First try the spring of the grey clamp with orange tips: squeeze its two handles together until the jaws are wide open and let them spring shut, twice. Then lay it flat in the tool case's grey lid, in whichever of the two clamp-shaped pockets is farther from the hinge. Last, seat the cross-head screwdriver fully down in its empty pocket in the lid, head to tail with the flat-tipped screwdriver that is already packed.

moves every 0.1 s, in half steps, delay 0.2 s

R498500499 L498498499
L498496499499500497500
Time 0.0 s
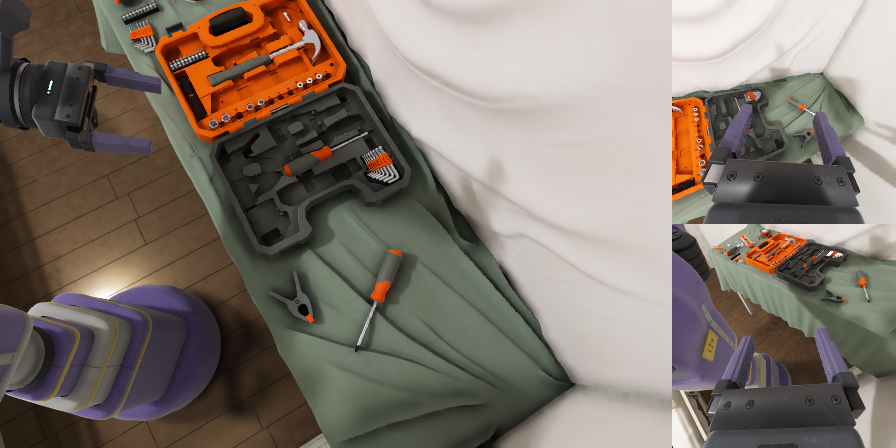C574 R415618203528537588595501470068e376648149 L456600308595530499502492400068e369611336

L504488500497500492500
R496498498 L513472499492502483500
L524456499485504474500
L529440499481506464500
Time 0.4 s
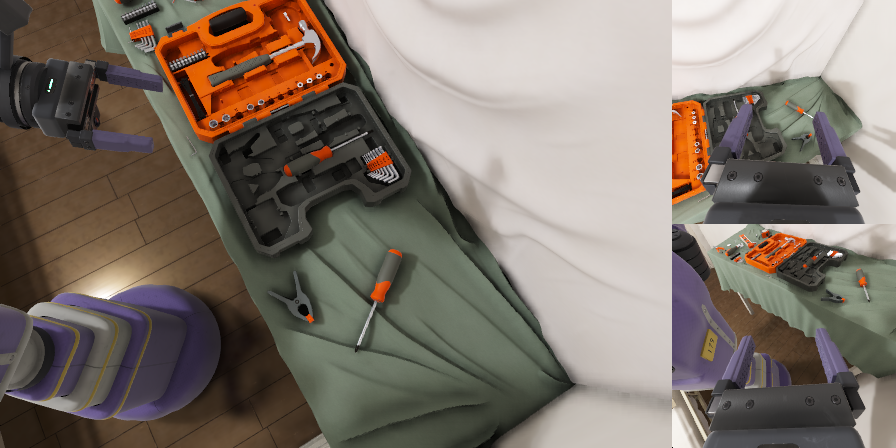C574 R415618203528538588595501470068e376648149 L458598308597526498501490401068e369611336

L533426494478510454500
L531416487477516447500
L525412478480524444500e545516502
L517416466484532445500e548512499
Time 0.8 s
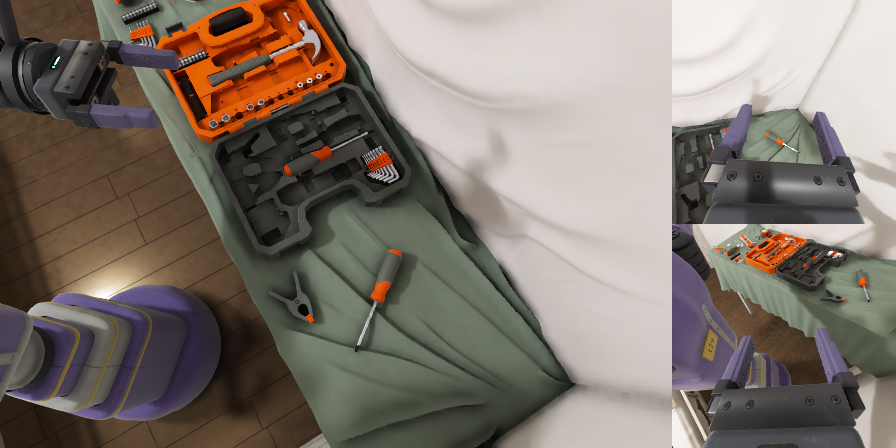C574 R415618203528538588595501470068e376648149 L465584307599496490490476403068e375613337

L509428449491542449500e554512497
L502448429503552453500e560512493
L497476410515558465500
L499510395528562479500
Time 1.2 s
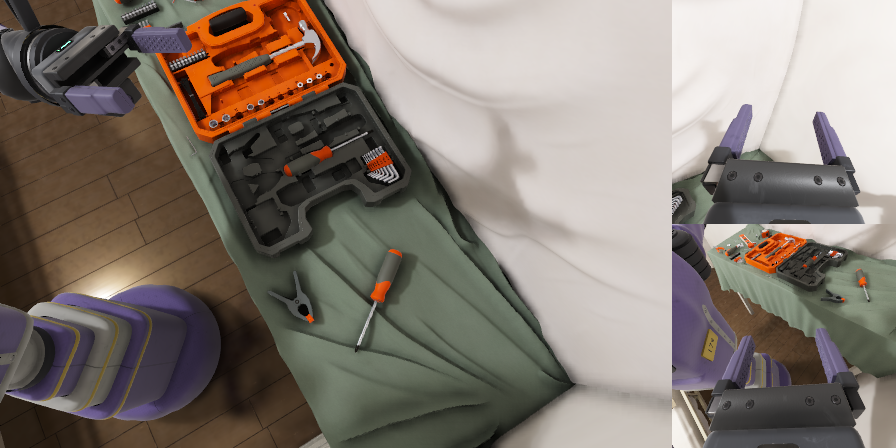C574 R415618203528538588595501470068e376648149 L469568298584457467455478414068e385616337

L499544389542560494500
Re504500502 L505584391554554510500e567504476
L512614405565546526500e563496470
L516642416579540538500e562486466
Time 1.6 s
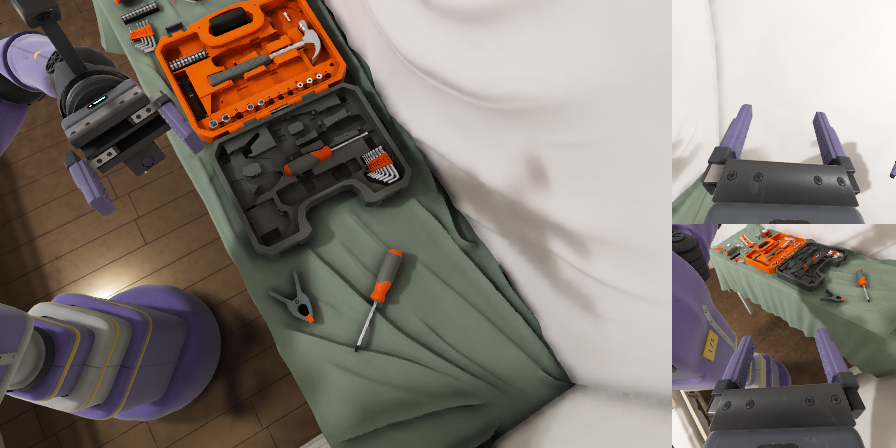C574 R415618203528538588595501470068e376648149 L470573276555463426420502440068e398617334

L523648451578520546500e552484465
L525640487575502547500
L525626513574490545500
L522604531568482540500
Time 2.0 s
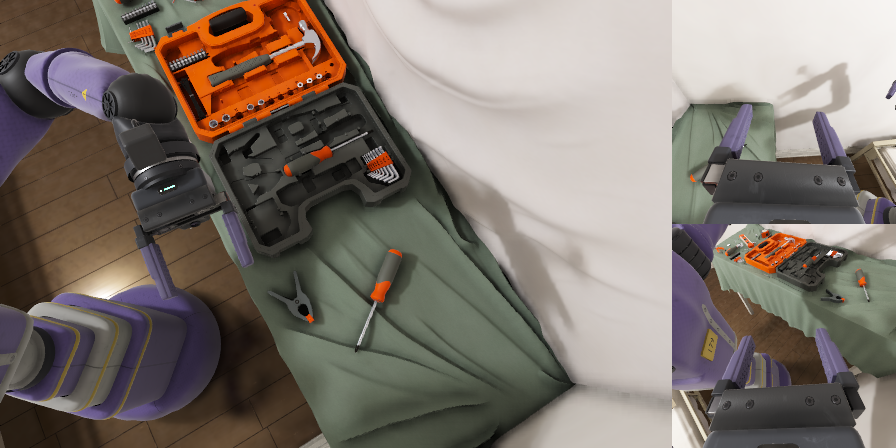C574 R415618203528538588595501470068e376648149 L475603262538523411408502461068e410616328

L519582543559476534500
L515560546551474528500
L510540539540476519500
L505524528528482512500
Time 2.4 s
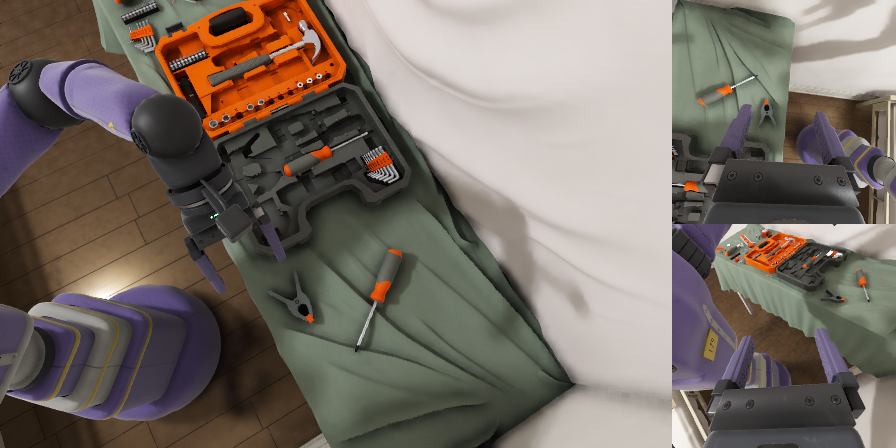C574 R415618203528538588595501470068e376648149 L480623268535568435413497450068e417612323

L501512518517490507500
hold
hold
hold
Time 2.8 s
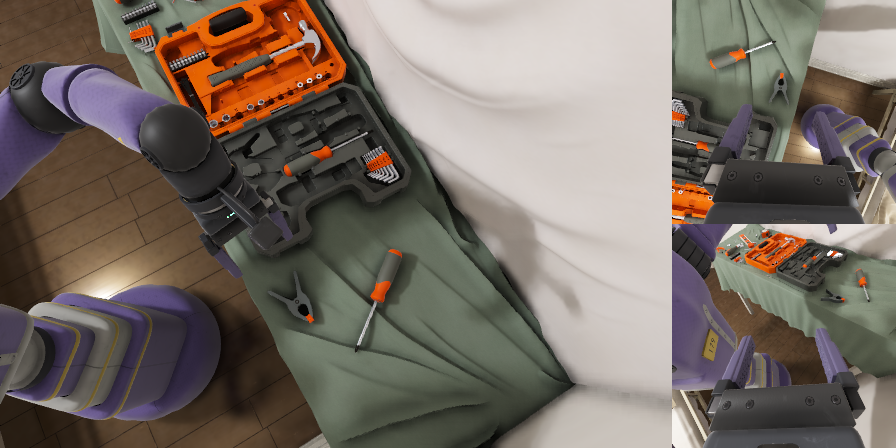C574 R415618203528538588595501470068e376648149 L482630275534584457421500438068e419610320

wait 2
L494496498
hold
L496498500
hold
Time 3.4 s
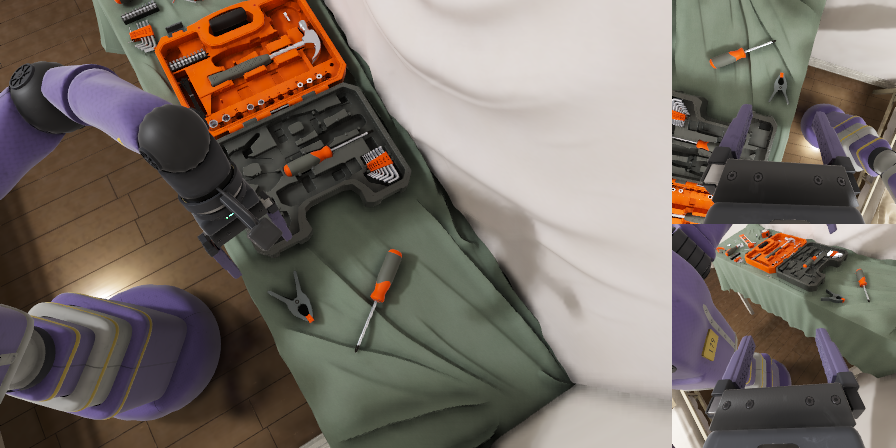C574 R415618203528538588595501470068e376648149 L482629275534584457421500438068e419610320

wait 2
R496498500
Re505500498 L496496498e507504494
Le508508492
R498498499e512504497 Le508510491
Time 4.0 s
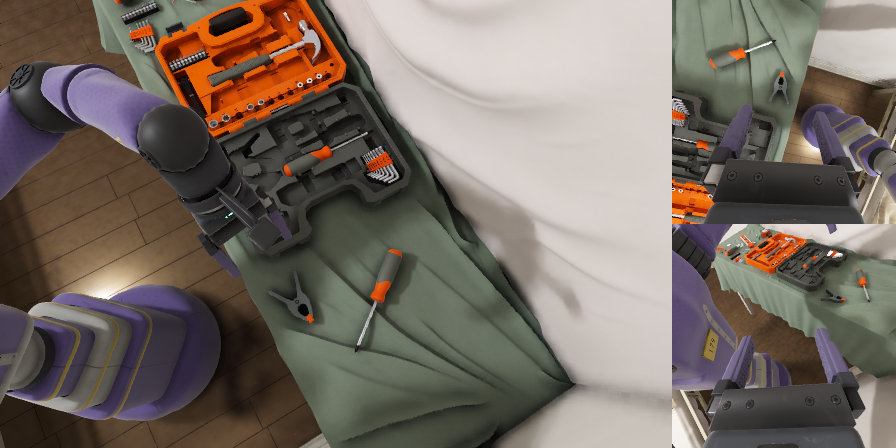C574 R415618203528538588595501470068e376648149 L482629275534584457421500438068e419610320

Re517504496 Le508512491
Re517506496 Le511514489
Re519506495 Le511518489
Re521508496 Le512518488
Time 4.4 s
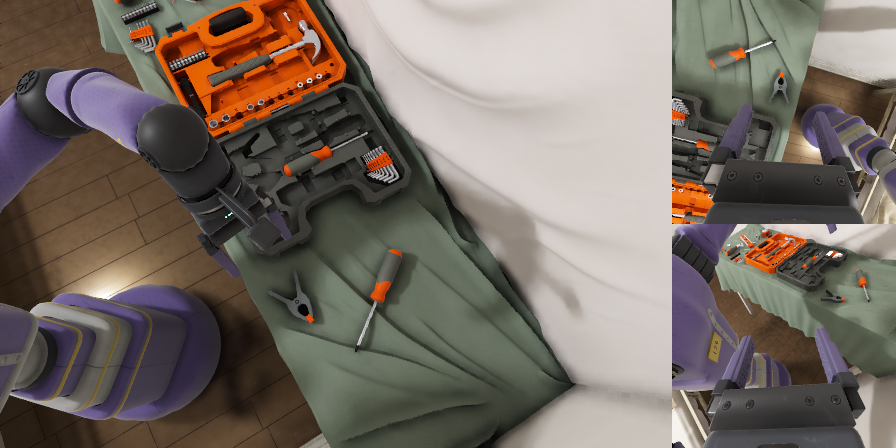C574 R415618203528538588595501470068e378649148 L482629275534584457421500438068e420612319

Re524508495 Le513520486
Re524508495 Le513520484
Re525508498 L496496498e514522482
Re525508498 Le514522482
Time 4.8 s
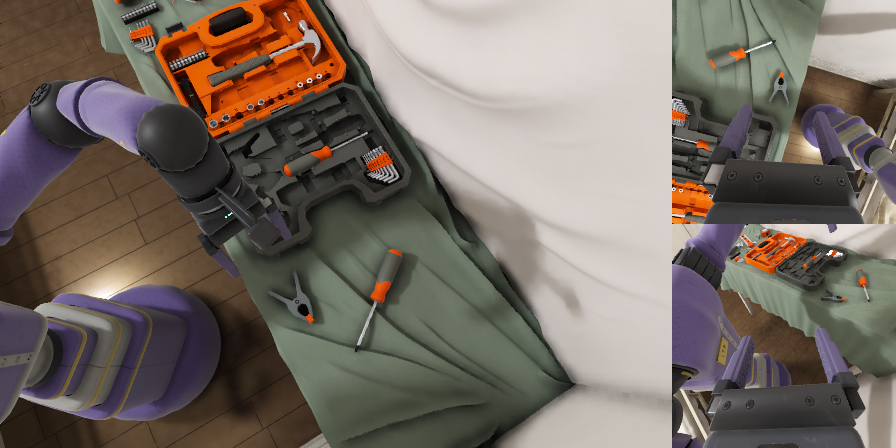C574 R415618203528538588595501470068e382650147 L482629275534584457421500438068e421617318

Re525508498 Le515522480
Re526508500 Le516522478
Re525508502 Le516520478
Re521508502 Le513518479
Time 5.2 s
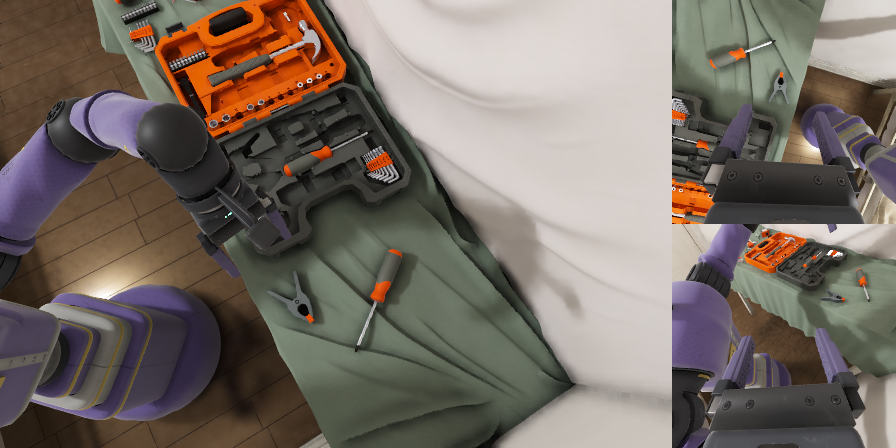C574 R415618203528538588595501470068e387651146 L482629275534584457421500438068e424622315

Re519506502 Le511516479
Re521508502 Le512516477
Re522508505 L498500499e513516475
Re519506506 Le511514474
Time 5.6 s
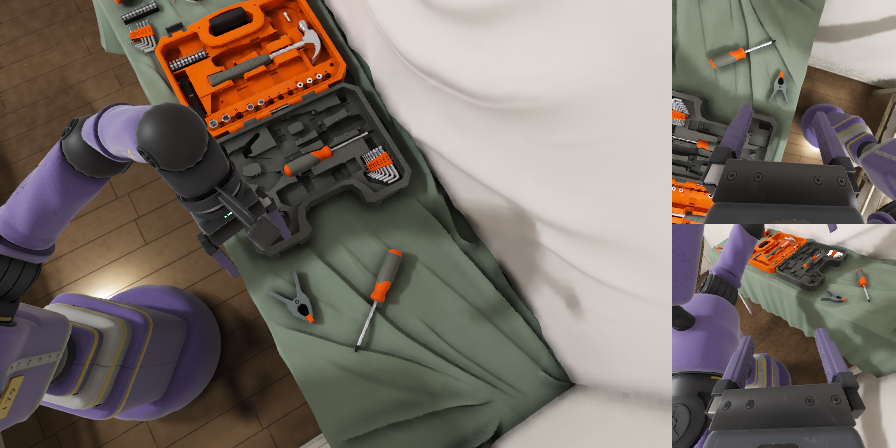C574 R415618203528538588595501470068e391652146 L482629275534584457421500438068e426626311

Re517506505 Le509514473
Re517508505 Le510514472
Re517508507 L496500498e509512469
Re517508507 Le509510465
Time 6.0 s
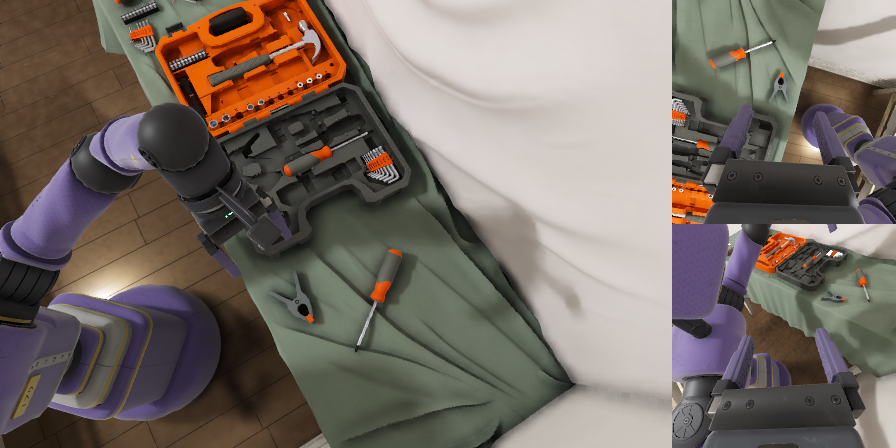C574 R415618203528538588595501470068e395653147 L482629275534584457421500438068e428629306

Re516508509 Le508508462
Re512508507 Le505506467
R497500501e507508503 L496502500e504504476
Re506508502 Le504502480
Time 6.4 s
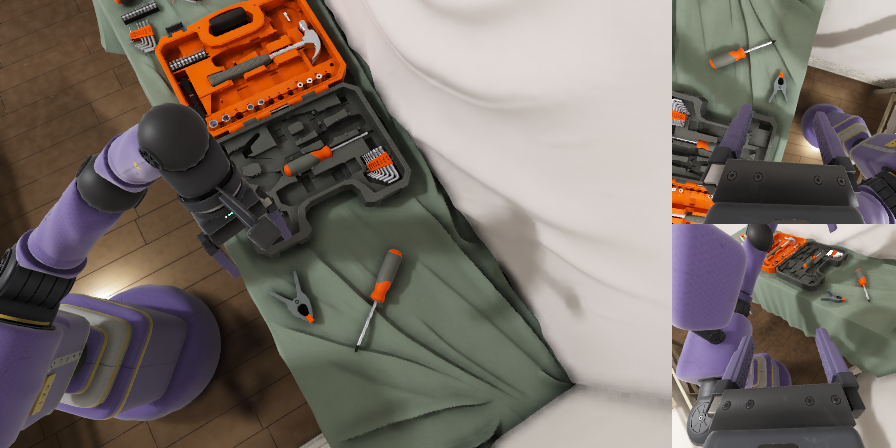C574 R415618203528538588595501470068e398653148 L482629275533584457421500438068e429631300

R498502499 L498502499
hold
hold
hold
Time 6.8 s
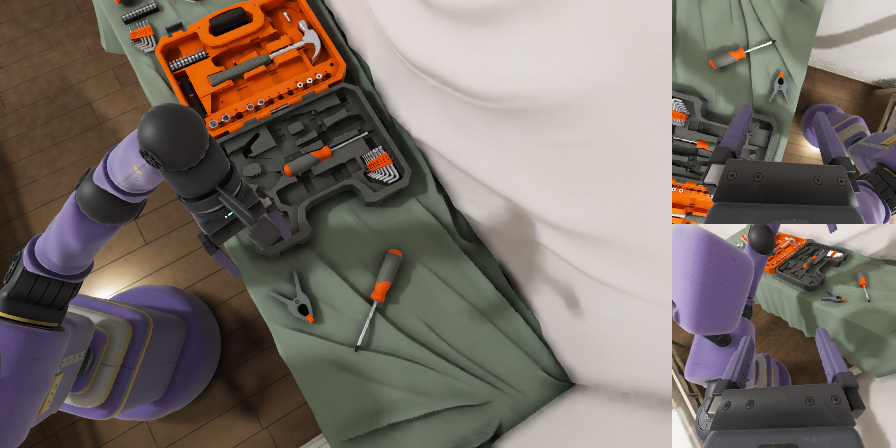C574 R415618203528538588595500470068e399654149 L482629275534584457421500438068e429631297

L496524498
L496548498
L497570501
L496582500
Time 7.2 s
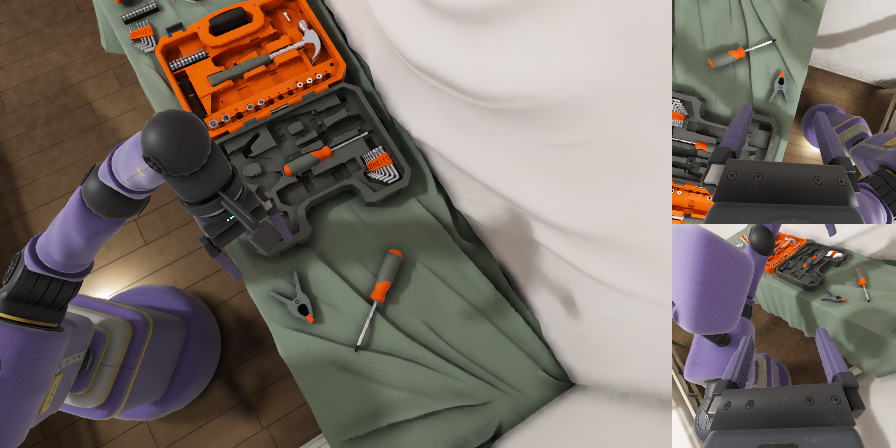C574 R415618203528537588595501470068e399654149 L482633275534584458422500438068e429633299

L496588498
L496588498
L496588498
L496588498
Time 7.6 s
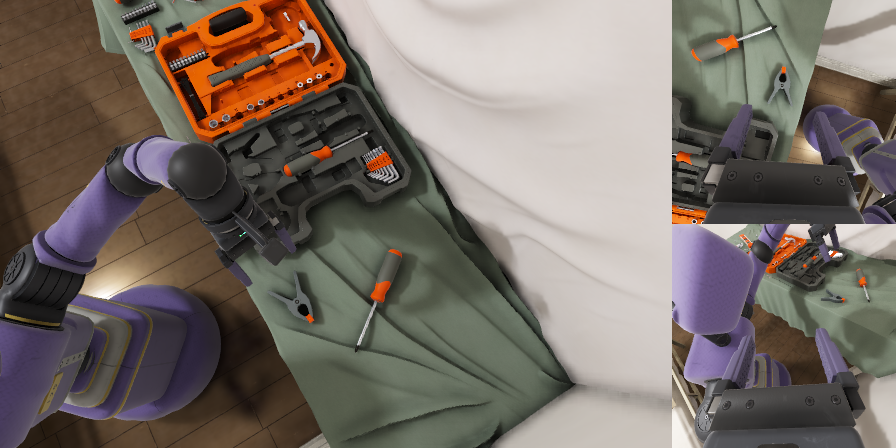C574 R415618203528538588595501470068e399654149 L482651275534584458422501438068e429647312

L496588498
L496584498
L497570501
L497552501
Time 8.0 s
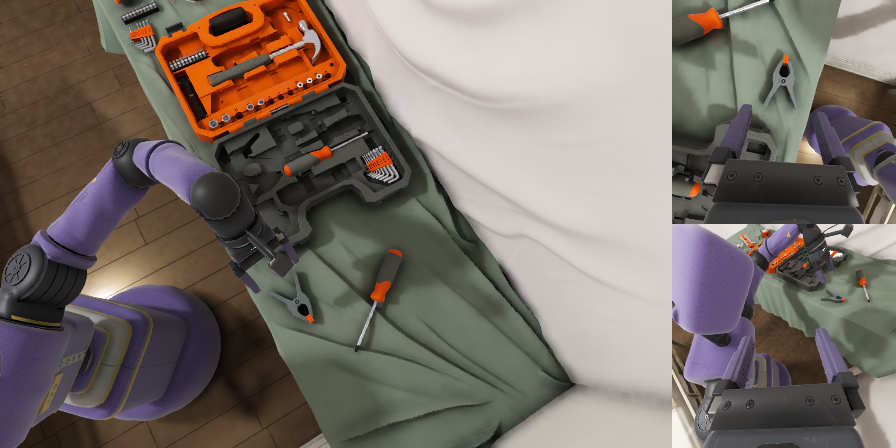C574 R415618203528538588595501470068e399654149 L482670275534584457422500438068e425657320

L496526498
L496506498
hold
hold
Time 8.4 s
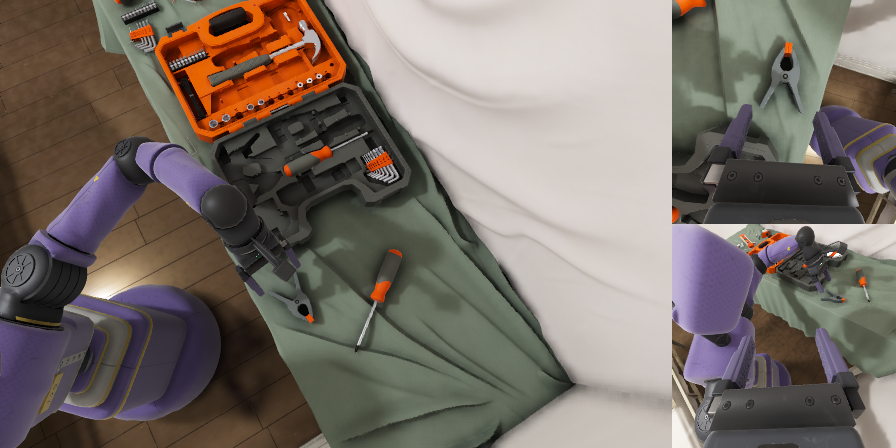C574 R415618203528538588595501470068e399654149 L482680275534584457421500438068e422662323

L502522496
L504544491500498500500
L503542493
L500530496
L499522497
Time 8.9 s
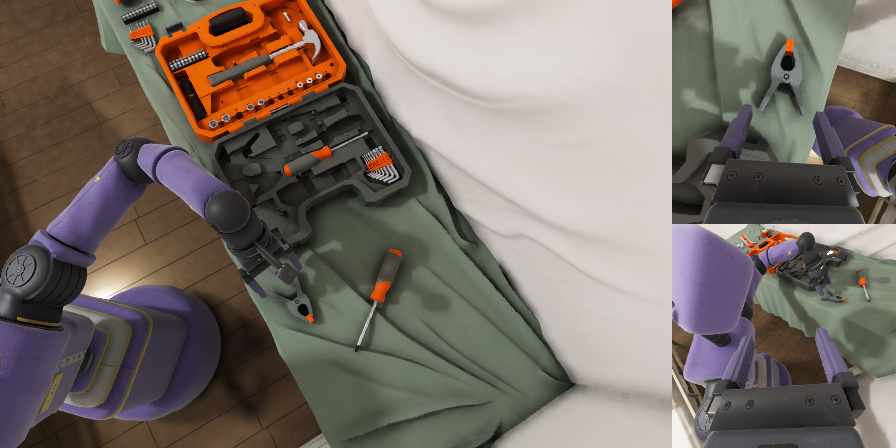C574 R415618203528538588595501470068e399654149 L483685274534584457422500438068e422663323

L500516496
L499508497
L498502499
hold
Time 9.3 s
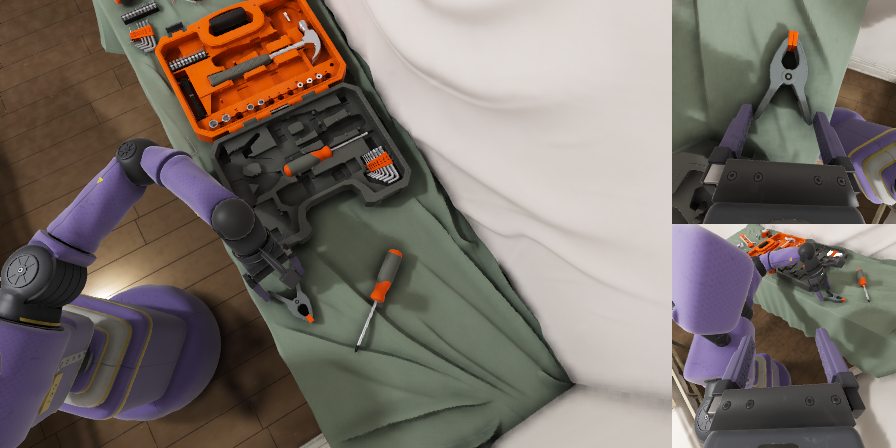C574 R415618203528538588595501470068e399654149 L483690273534584457422500437068e422665324

hold
L498498499500500500460
L498498499500500500460
L496496498500500500460
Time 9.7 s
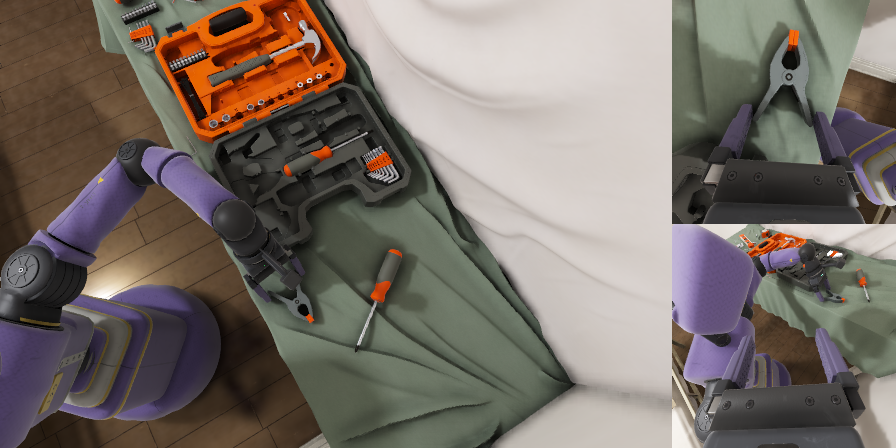C574 R415618203528538588595501470068e399654149 L484691273534584457422500437068e422665324

L496496498500500500490
L498498499501500498490
L498498499501500498490
L497498501500500500490
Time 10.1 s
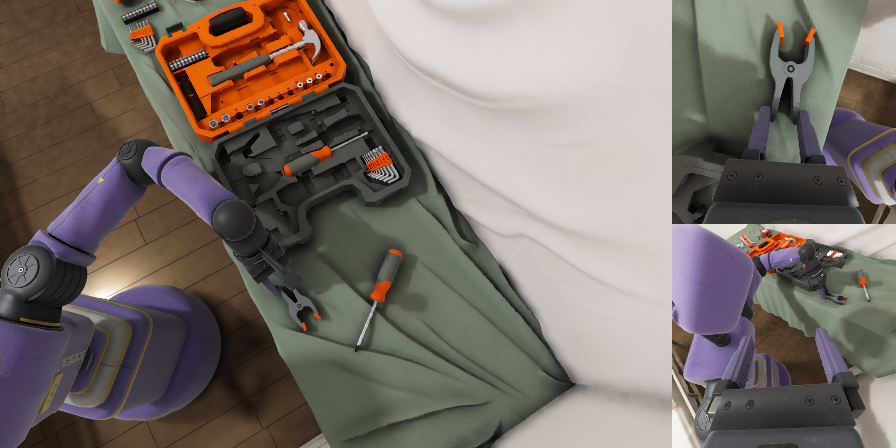C574 R415618203528538588595501470068e399654149 L483691273534584457422500437040e422665324

L497498501500500500490
L496498498500500500490
L496498498500500500490
L498498499500500500490
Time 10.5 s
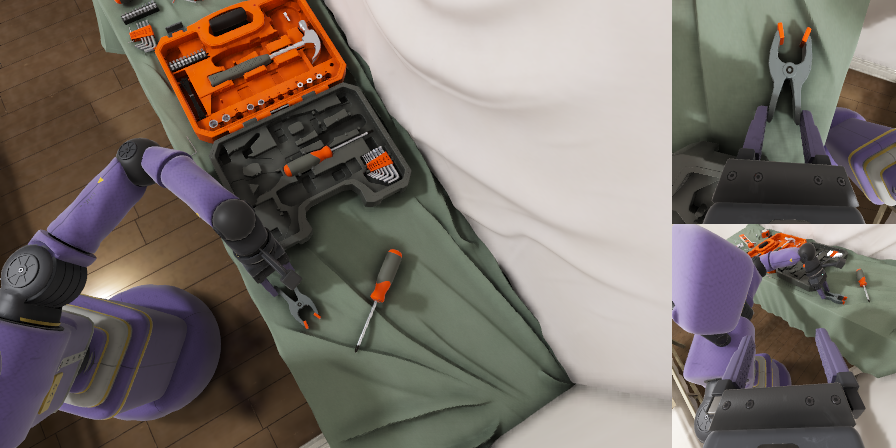C574 R415618203528538588595501470068e399654149 L484691273534584458422500437036e422665324

L498498499500500500490
L498498499500500500490
L498498499500500500490
L496498498500500500490
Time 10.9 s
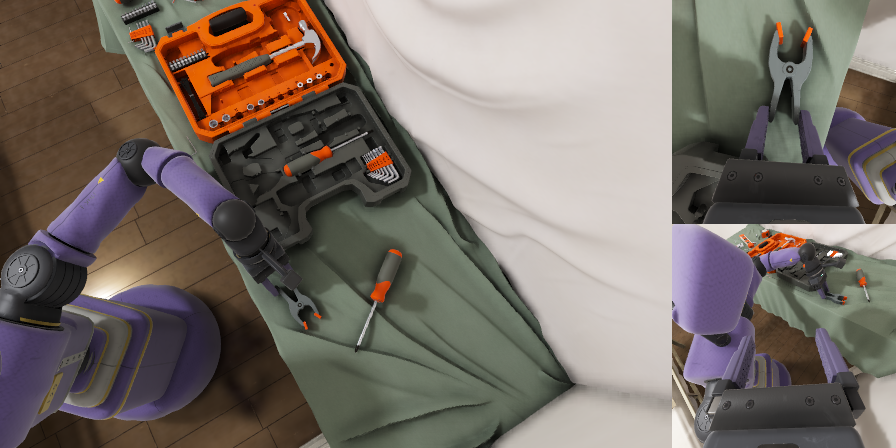C574 R415618203528538588595501470068e399654149 L484691273534584458422500437033e422665324

hold
hold
hold
L498498499
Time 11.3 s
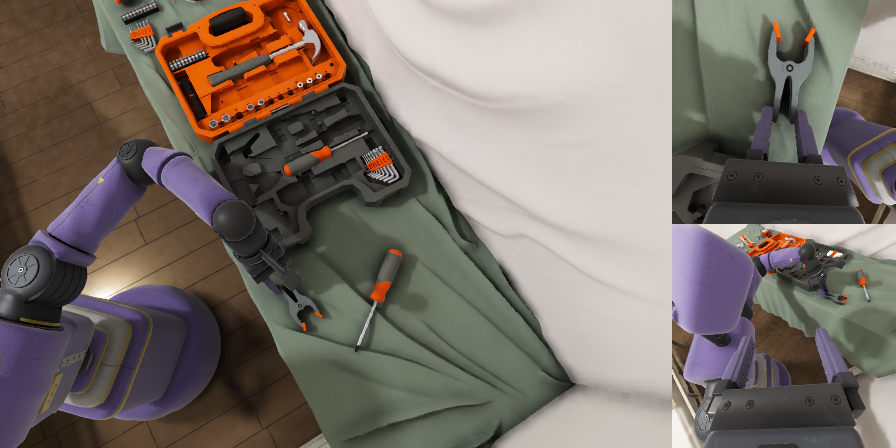C574 R415618203528538588595501470068e399654149 L483691273534584458422500437024e422665324

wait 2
L498498499500500500540
L498498499500500500540
L496498498501500498540
L496498500501500498540
L497498501500500500516
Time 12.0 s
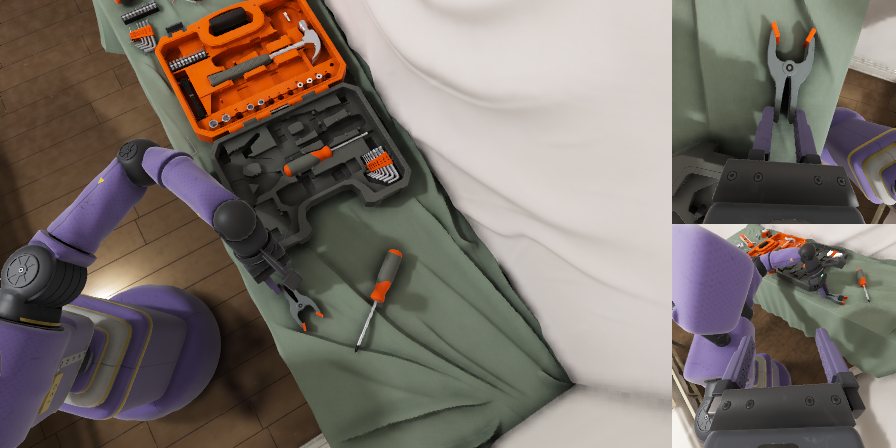C574 R415618203528538588595501470068e399654149 L484691273534584458422500437038e422665324

hold
hold
L496498498500500500460
L496500498500500500460
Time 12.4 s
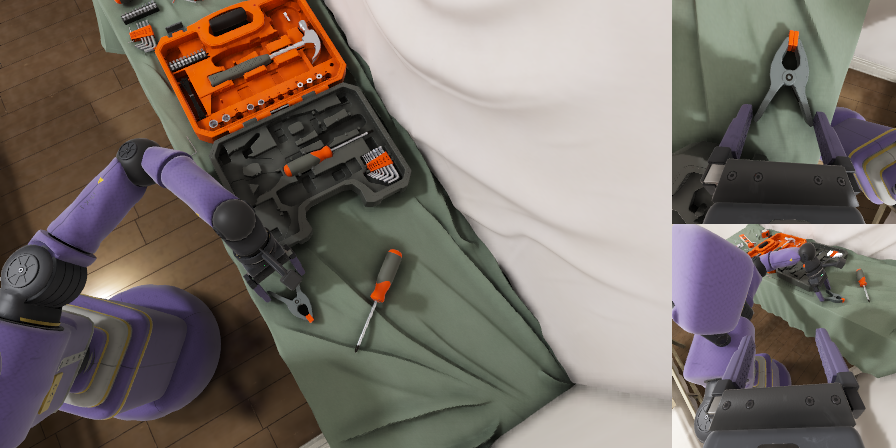C574 R415618203528538588595501470068e399654149 L483691273534584458422500437068e422665324

L498500499500500500460
L498500499500500500490
L498500499500500500490
L498500499500500500490
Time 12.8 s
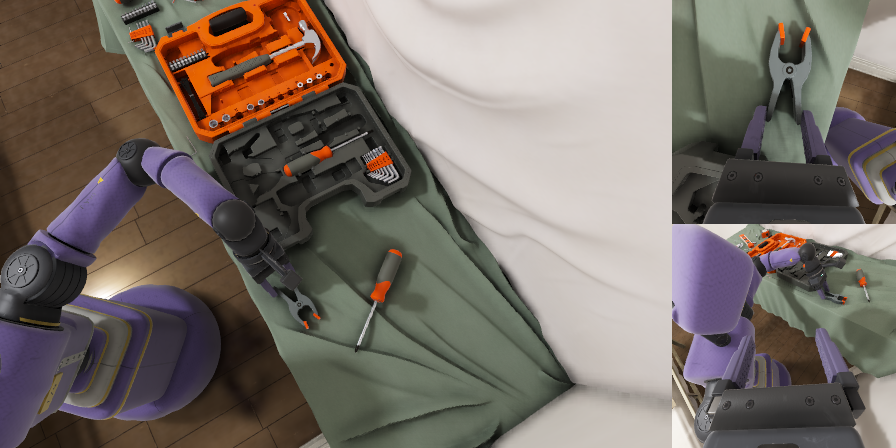C574 R415618203528538588595501470068e399654149 L483691273534584458422500437031e422665324

L498500499500500500490
L498500499500500500490
L496498498500500500490
hold
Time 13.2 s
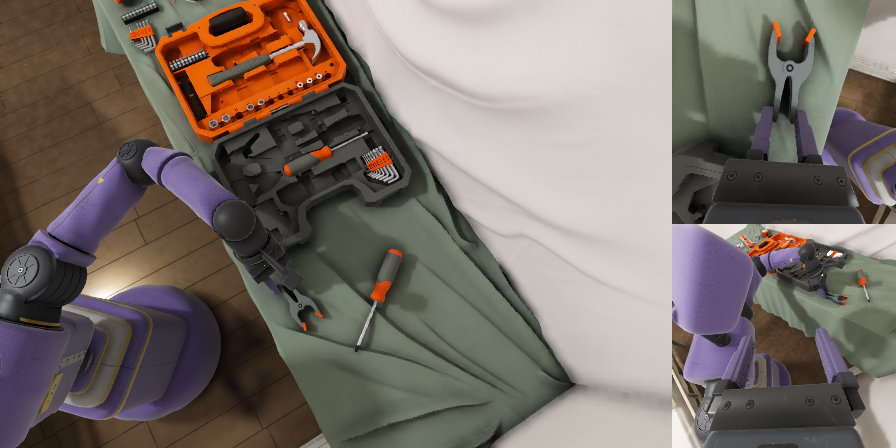C574 R415618203528538588595501470068e399654149 L484691273534584458422500437024e422665324

hold
hold
hold
hold
hold
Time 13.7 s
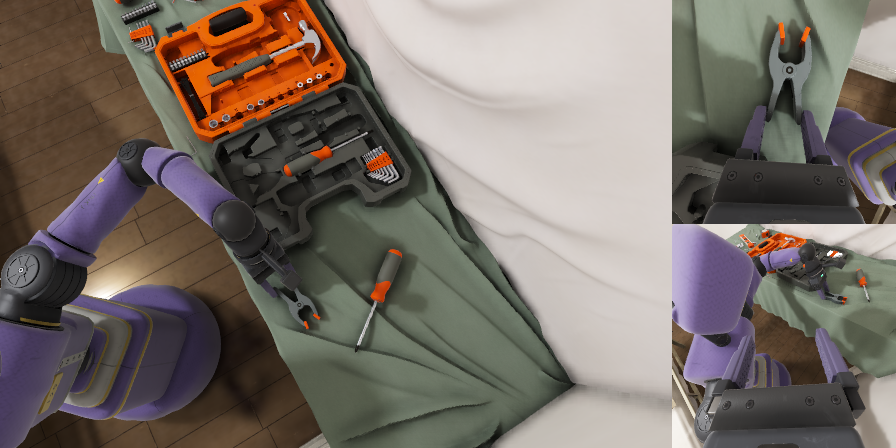C574 R415618203528538588595501470068e399654149 L483691273534584458422500437038e422665324

L498498499
hold
L498498499500500500490
hold
L496498498501500498540
L496498498501500498540
L498498499500500500537
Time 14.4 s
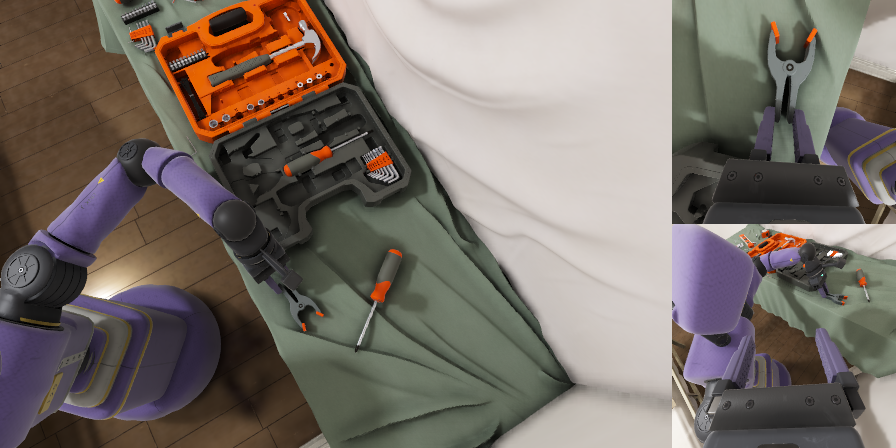C574 R415618203528538588595501470068e399654149 L484691273534584458422500437020e422665324

hold
hold
hold
hold
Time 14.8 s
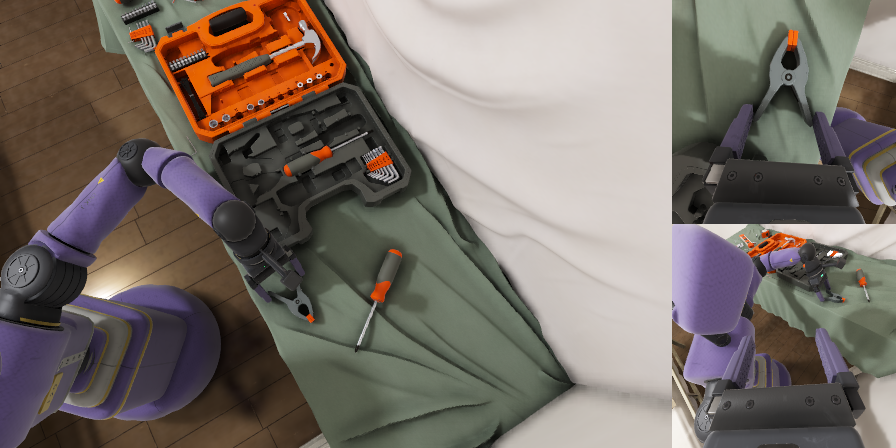C574 R415618203528538588595501470068e399654149 L484691273534584458422500437068e422665324

hold
L508496486
Re500504500 L519492471502500501500e533486473
L524490464503500503500
R496498498 L522490468504500502500
L512494481
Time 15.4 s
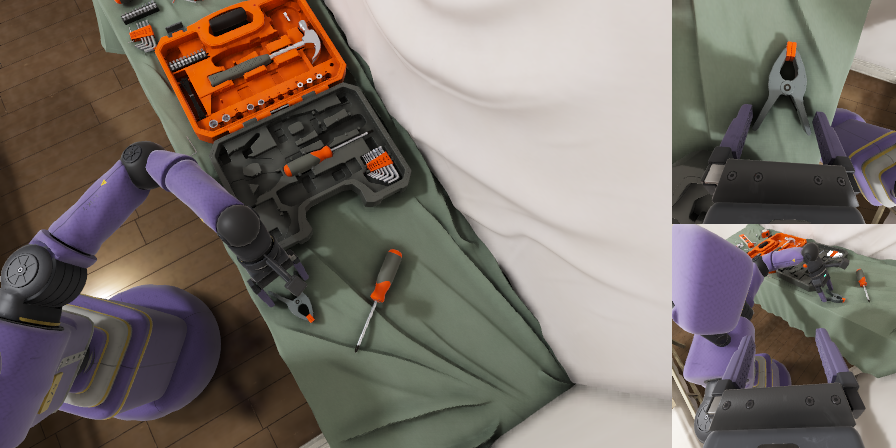C574 R415618203528538588595501470068e399654149 L486690270533585458422500437068e425664321

hold
hold
L497498501500500500463
hold
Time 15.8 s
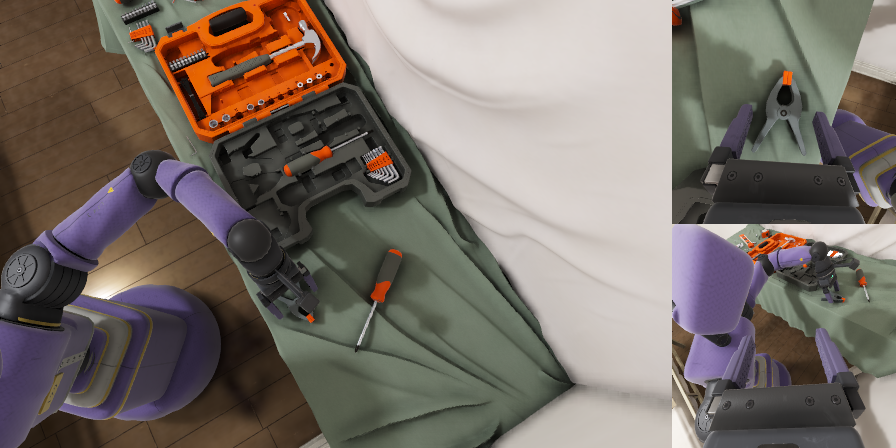C574 R415618203528538588595501470068e399654149 L489689266532586460422500437068e429662317

hold
L496498498
hold
hold
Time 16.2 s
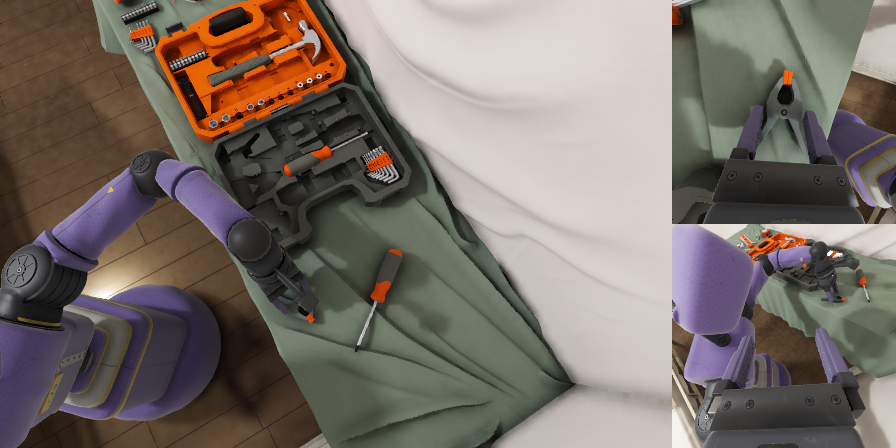C574 R415618203528538588595501470068e399654149 L489689266532586460422500437038e429662317

hold
L498498499500500500490
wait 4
L497484501
L497470501
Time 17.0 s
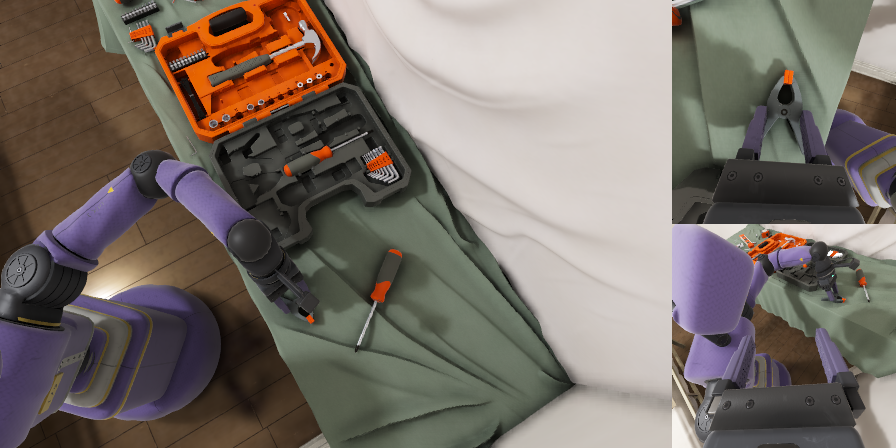C574 R415618203528538588595501470068e399654149 L489689266532586460422500438037e429662317

L496456498
L496448500500498500500
L492458518500484500500
L488476538500470500500
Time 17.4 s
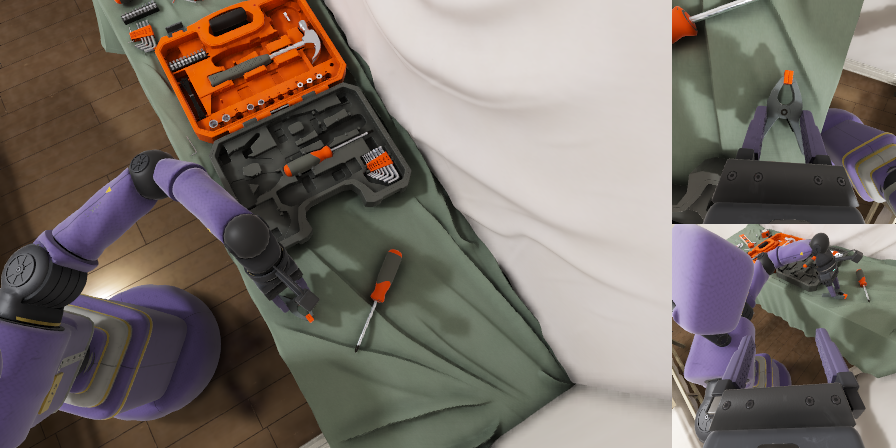C574 R415618203528538588595501470068e399654149 L489682266532586460422500437037e430660316

L484486548500464500500
L483490551500464500500
L482492553500464500500
L482494553500464500500
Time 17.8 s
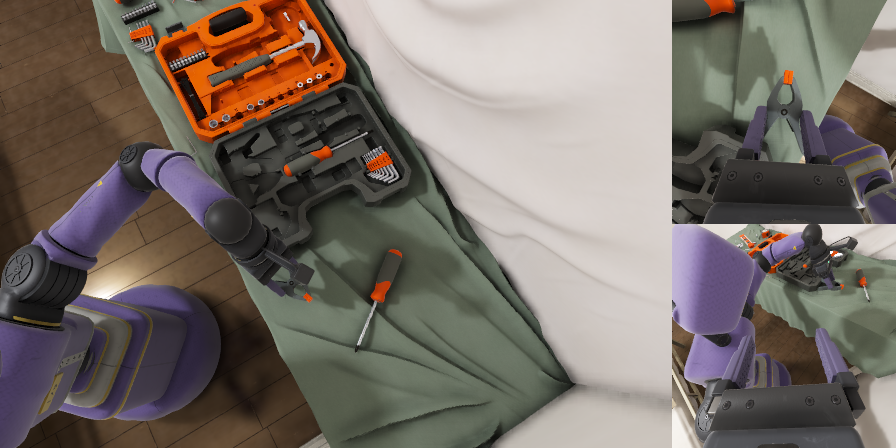C574 R415618203528538588595501470068e399654149 L487677274541586468438500422037e426659319

L482496553500464500500
L480496552502464501500
L480498552502464501500
L480500552500464500500
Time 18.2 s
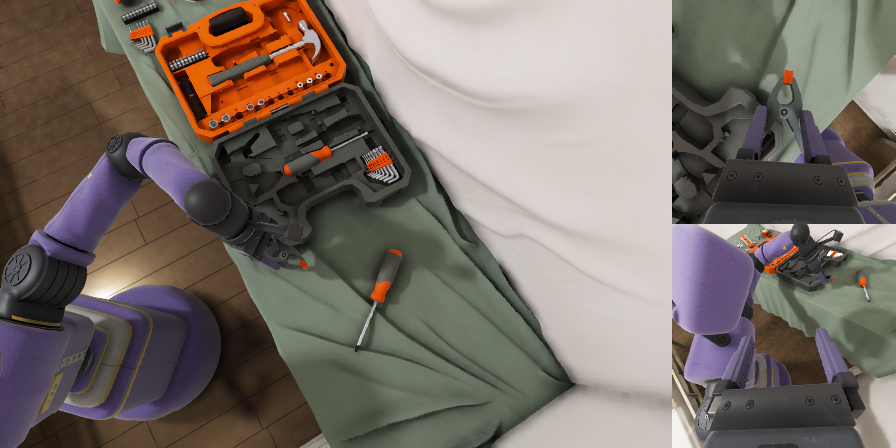C574 R415618203528538588595501470068e399654149 L483676286548585480462499408037e420661325

L480500552500464500500
L480498552500462500500
L480500552502462501500
L480502552502464501500
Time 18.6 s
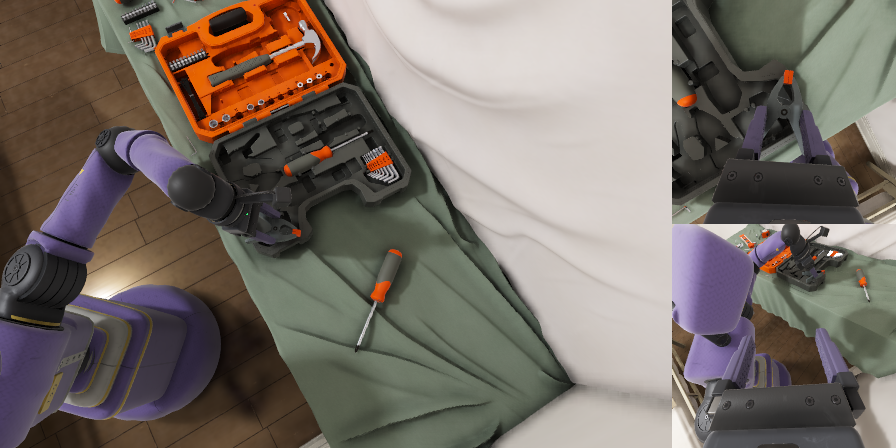C574 R415618203528538588595501470068e399654149 L480676297551585492486499401037e414663328

L480502552500464500500
L479502554499464502500
L479504554502464501500
L479506550502464501500
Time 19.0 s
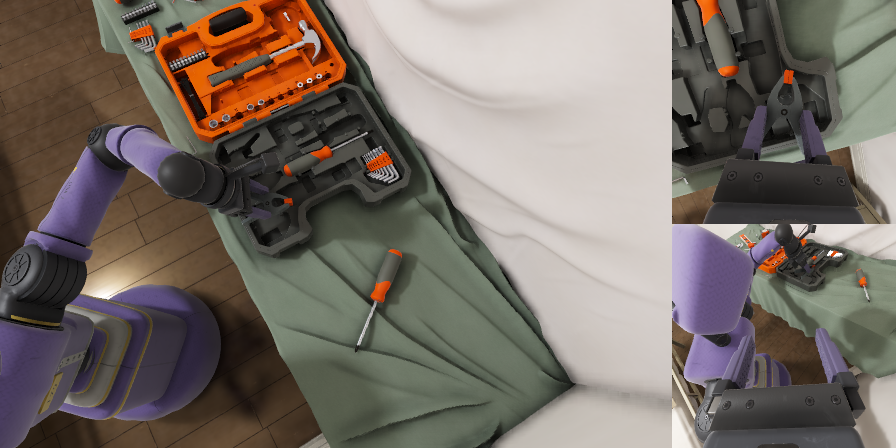C574 R415618203528538588595501470068e399654149 L475677310551585508517499402037e409665331

L482506542500464500500
L486504533500466500500
L490502518502478501500
hold
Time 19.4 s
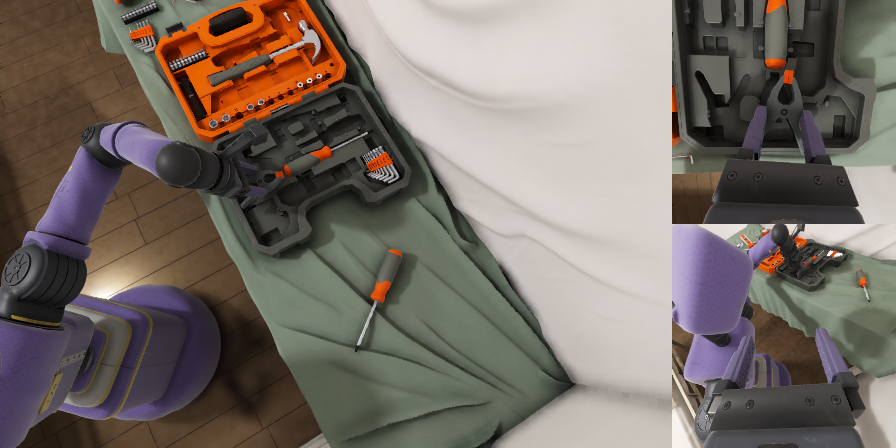C574 R415618203528538588595501470068e399654149 L471679321547586522544499410037e406666332

hold
hold
hold
L496508498
L496518498500498500500
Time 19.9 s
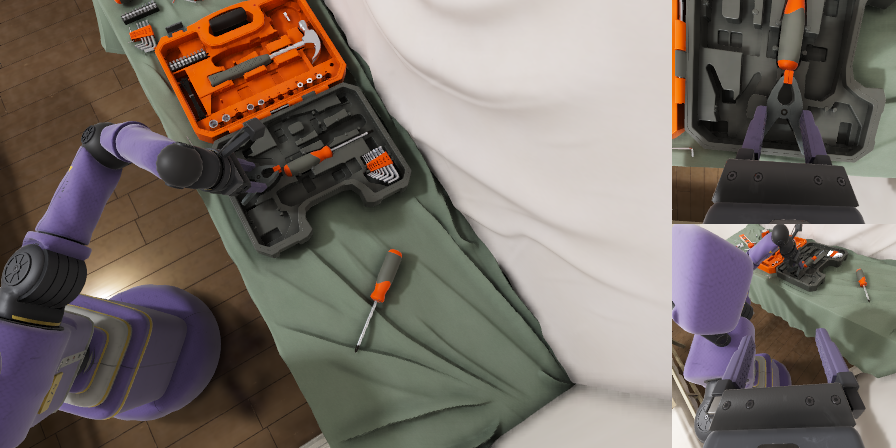C574 R415618203528538588595501470068e399654149 L471679322545586525549500413037e406666332

L496520498
L498516499
L498514499
L498514499
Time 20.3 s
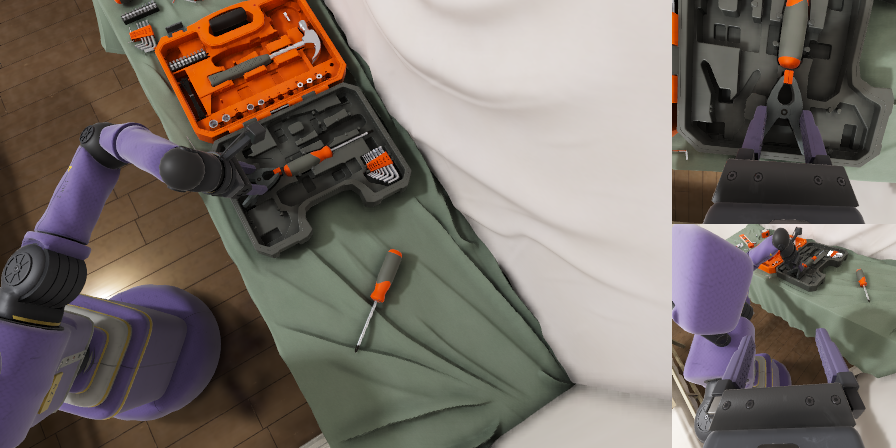C574 R415618203528538588595501470068e399654149 L470682322544586526550500413037e404667332

L496512498
L496514498
hold
hold
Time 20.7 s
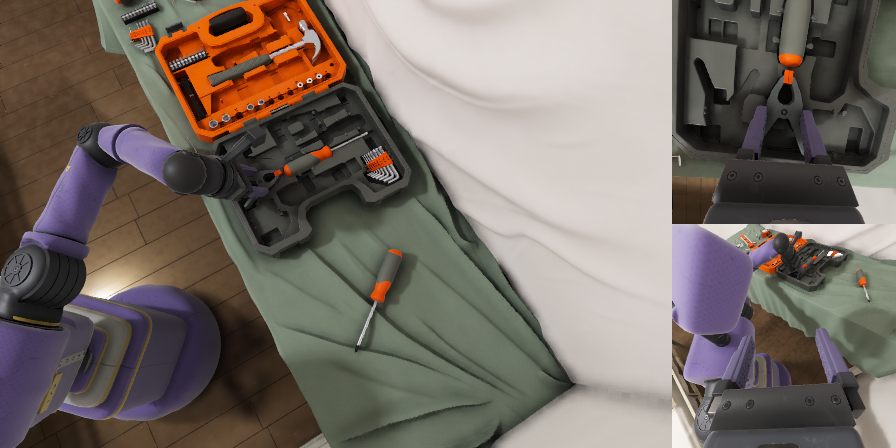C574 R415618203528538588595501470068e399654149 L470685322545585526550500413037e403668333

L498502499
hold
L498502499499500502511
L498500499
L498498499
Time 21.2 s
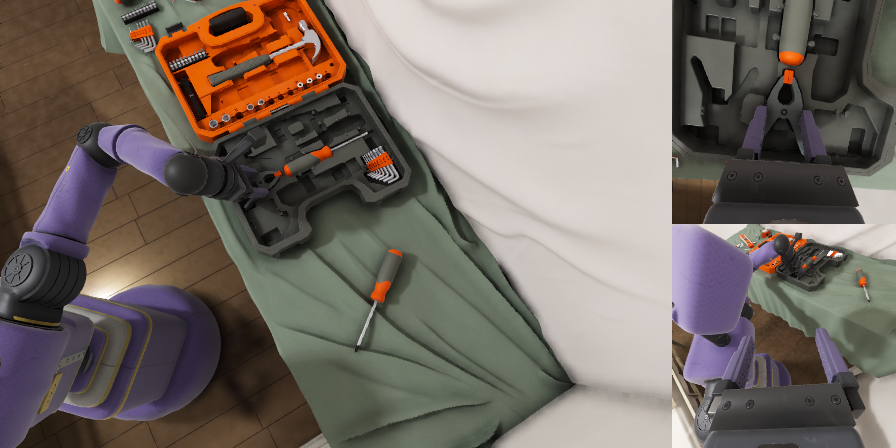C574 R415618203528538588595501470068e399654149 L470686322545586526550500413037e403668333

L498496499
hold
hold
hold
hold
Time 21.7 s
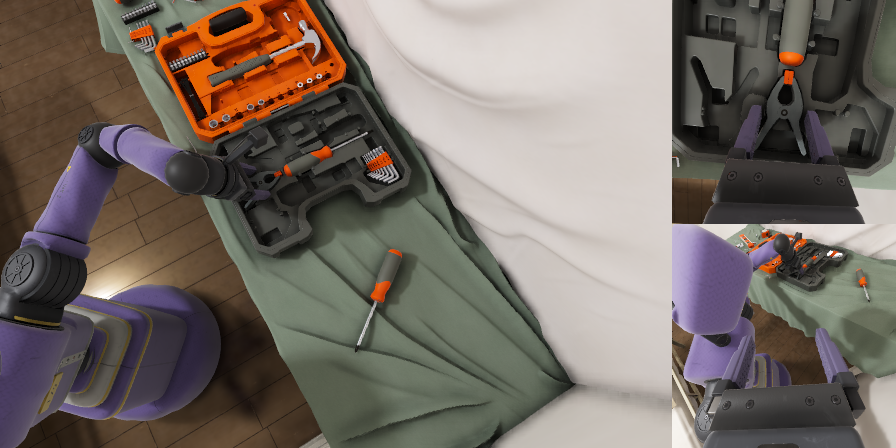C574 R415618203528538588595501470068e399654149 L471686322544586526550500413048e403668333

hold
L496478498
L501460494501500498500
L519464467500498496500
L540476437501498492482
L551486422503498493500
